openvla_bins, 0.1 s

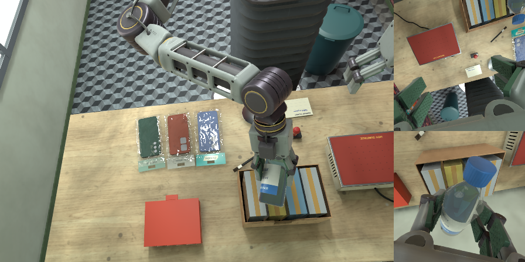R 191 99 643, 25 75 61, 87 9 -48, 59. L 384 -105 555, 12 42 90, -99 10 9, 112. Camera 897, -12 -42 -90

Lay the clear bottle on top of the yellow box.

130 131 130 122 116 125 112 128 128 128 128 128 128 255
